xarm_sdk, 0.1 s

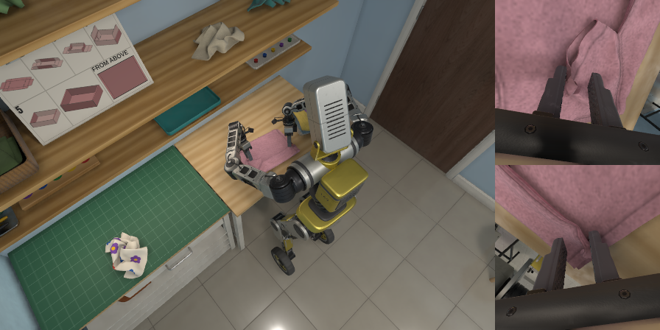R 375 -131 795, -44 23 -87, 63 -61 -48, 27. L 440 110 792, -49 -6 -87, -87 5 48, 26. Base. Camera -327 630 2303, 42 -28 -86, -59 -81 -3
right.set_servo_cartesian([375.2, -131.4, 795.4, -150.9, 7.3, 49.9])
right.set_gripper_position(205)
left.set_servo_cartesian([439.8, 109.5, 792.0, 150.9, -4.5, -90.6])
left.set_gripper_position(201)
base.move(0.0, 0.0, 0.0)

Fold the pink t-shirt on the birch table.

right.set_servo_cartesian([387.9, -139.1, 796.5, -151.6, 5.6, 51.3])
left.set_servo_cartesian([456.2, 109.0, 793.1, 152.1, -4.5, -90.7])
